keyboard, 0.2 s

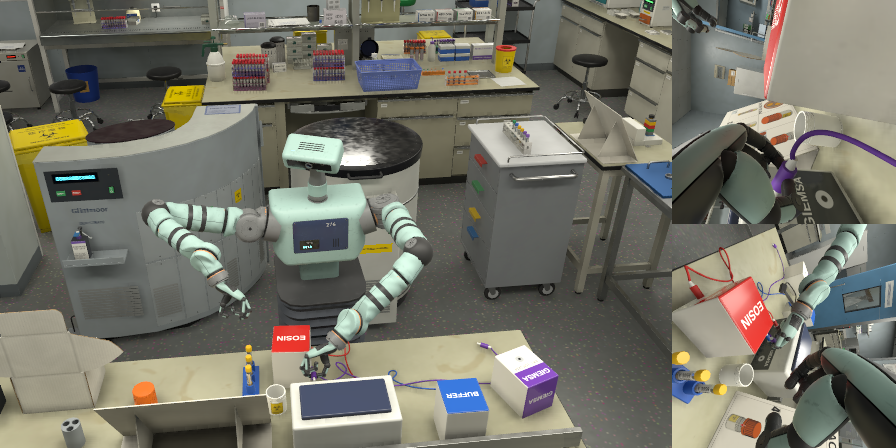R -312 1176 1471, -9 88 -46, 98 0 -20, 19, tips 14 17 90, 14 62 92, 5 36 62. L -80 1317 1374, -12 84 -53, 97 21 11, 3, tips 14 -28 89, 16 -49 92, 5 -38 53. Base. Camera 1427, -1 50 87, 100 1 0

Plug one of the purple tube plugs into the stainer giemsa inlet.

L> f1 x3 thumb -1 8 6 index -2 -7 7 middle 0 0 -1
